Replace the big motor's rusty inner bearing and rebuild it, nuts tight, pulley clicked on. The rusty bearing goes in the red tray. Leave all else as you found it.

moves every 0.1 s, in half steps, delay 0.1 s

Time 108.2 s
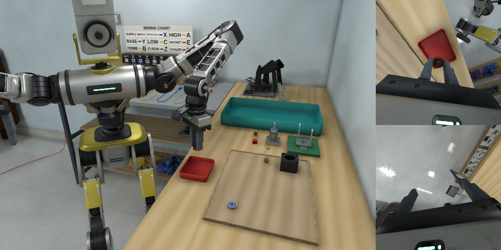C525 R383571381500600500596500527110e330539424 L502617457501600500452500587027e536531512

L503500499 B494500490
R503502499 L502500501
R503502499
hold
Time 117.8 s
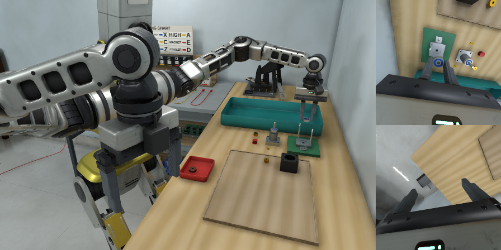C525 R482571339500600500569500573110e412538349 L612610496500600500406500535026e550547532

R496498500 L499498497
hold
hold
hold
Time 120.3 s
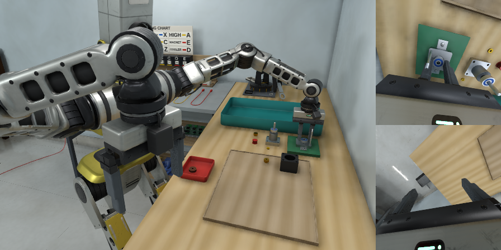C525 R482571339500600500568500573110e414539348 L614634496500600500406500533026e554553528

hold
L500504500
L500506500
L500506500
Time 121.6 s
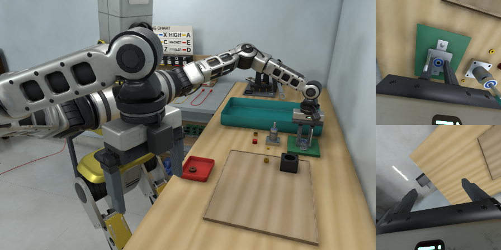C525 R482571339500600500568500573110e414539348 L614635496500600500406500533035e555554528

hold
L500492500
L500480500
L498456499
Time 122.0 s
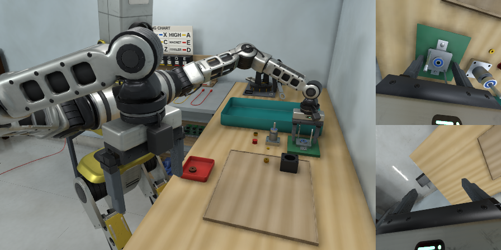C525 R482571339500600500568500573110e414539348 L614635496500600500406500533071e555553528

L496430494
L491412486
L482408475
L471416460
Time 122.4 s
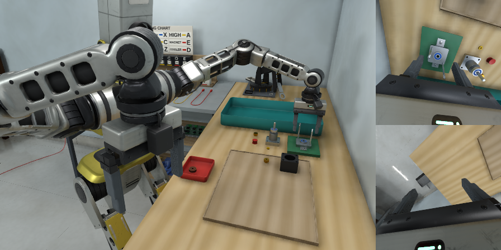C525 R482571339500600500568500573110e414539348 L612618494501600500406500533071e551547531

L460430445499498502500
L450452431
L443476421
L441498416
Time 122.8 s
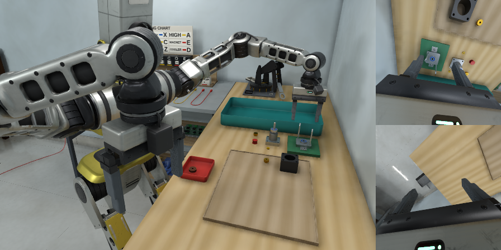C525 R482571339500600500568500573110e414539348 L604606483500600500405500532071e550542529

L442518414
L446536420
L449552428
L460560445
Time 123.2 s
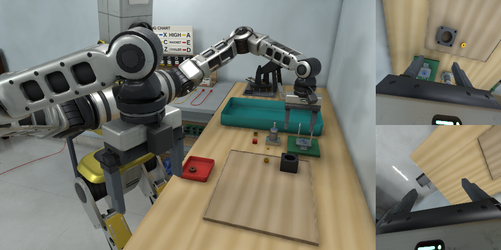C525 R482571339500600500568500573110e414539348 L592609465500600500405500532071e551537522

L475562464
L488554482
L494540493
L498524499
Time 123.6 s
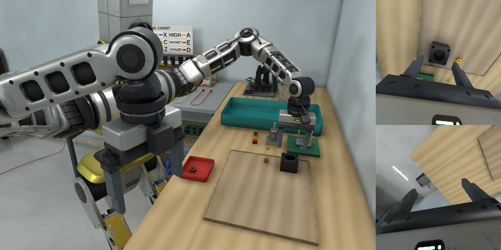C525 R482571339500600500568500573110e414539348 L586622456500600500405500532071e554538514

L500510500
L502504501
hold
L500500500
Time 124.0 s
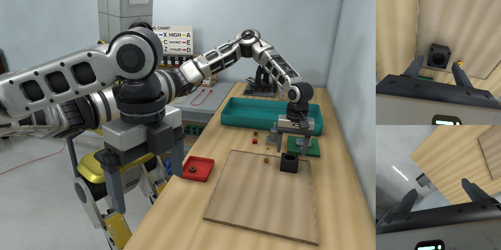C525 R482571339500600500568500573110e414539348 L586625456500600500405500532071e555539513

hold
hold
L500508500
L500520500
L501534503
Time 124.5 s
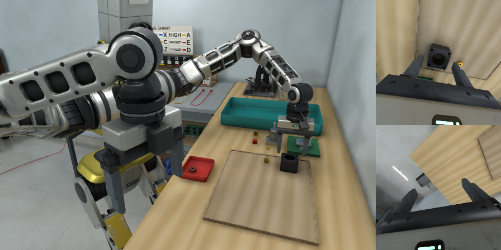C525 R482571339500600500568500573110e414539348 L586626456500600500405500532071e555539513

L501542503
L500540500500502500500
L500528500
L500514500
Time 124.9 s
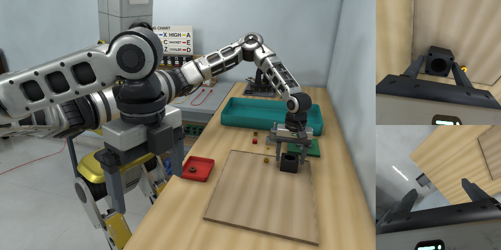C525 R482571339500600500568500573110e414539348 L586635456500600500406500533071e557543511

L500506500
hold
hold
L500500500
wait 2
L500500500500500500460
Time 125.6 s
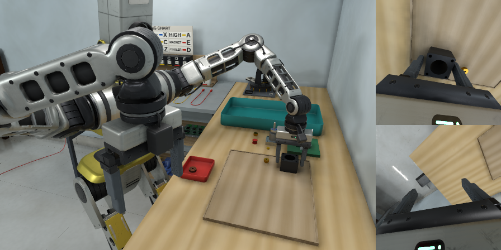C525 R482571339500600500568500573110e414539348 L586636456500600500406500533071e557543511

L500500500500500500460
L500500500500500500460
L500500500500500500490
L500496500500500500490
L500488500500500500490
L503470503
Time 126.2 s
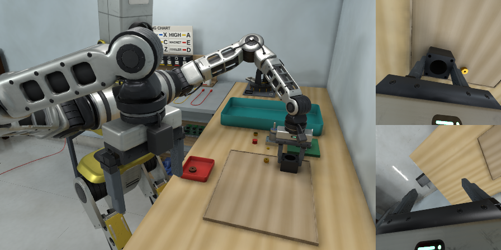C525 R482571339500600500568500573110e414539348 L586636456500600500406500533057e557543511

L506450507
L514436519
L528428537
L540430557
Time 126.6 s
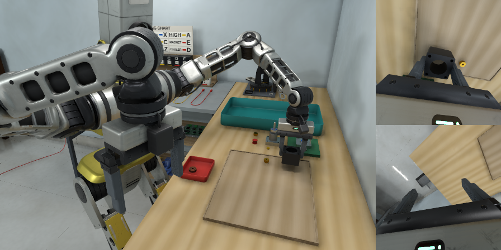C525 R482571339500600500568500573110e414539348 L588625460500600500406500533057e554540517

L548438569
L554448575
L559456579
L560464582
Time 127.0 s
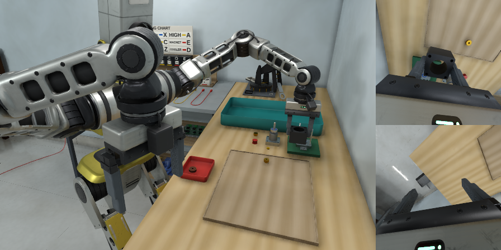C525 R482571339500600500568500573110e414539348 L597614473499600500406500533057e551541525

L560472582
L554484575
L546496564
L532508543
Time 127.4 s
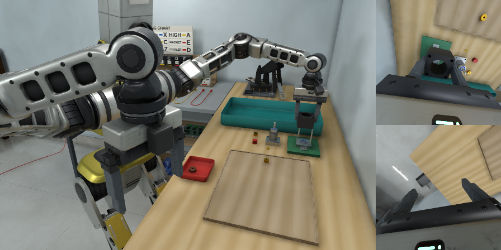C525 R482571339500600500568500573110e414539348 L611608492499600500406499533057e551545530

L515516521501498498500
L504516506
hold
L499498497
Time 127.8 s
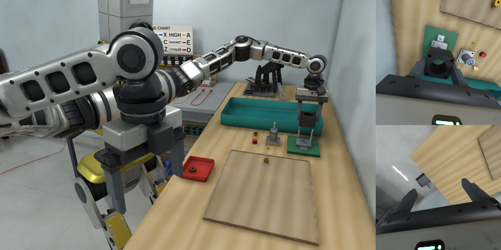C525 R482571339500600500568500573110e414539348 L614612496500600500405500532057e551546531

hold
hold
hold
L500496500
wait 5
L498498499500502500500
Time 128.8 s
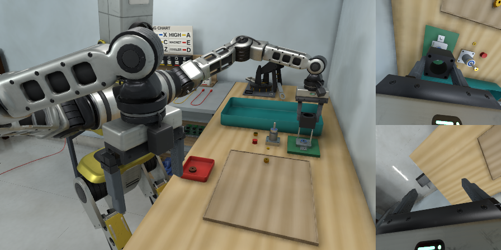C525 R482571339500600500568500573110e414539348 L614612496500600500405500532057e551546530

hold
L500500500
L500502500
L498502499
